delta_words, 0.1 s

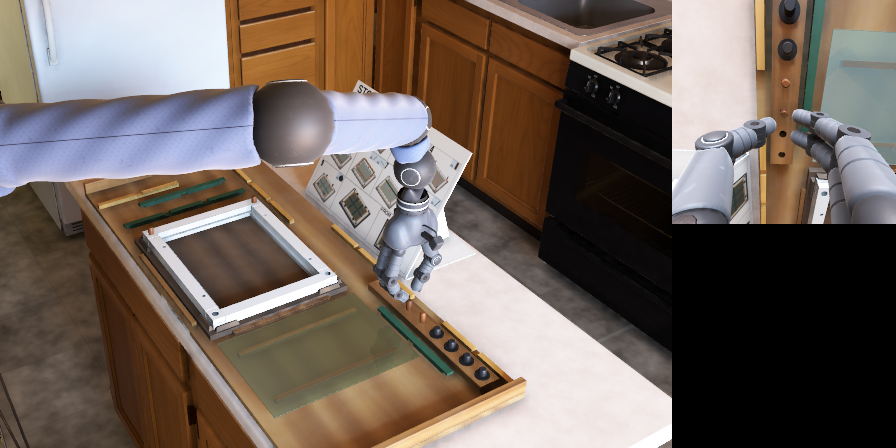R 149 1069 1432, 0 100 0, -86 0 -52, 19, tips 0 -22 177, 15 20 178, -15 20 178. Base. Camera 1150, 0 54 84, 100 -1 0

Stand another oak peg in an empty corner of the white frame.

R down 3 open 1t500500500i500500500m500500500
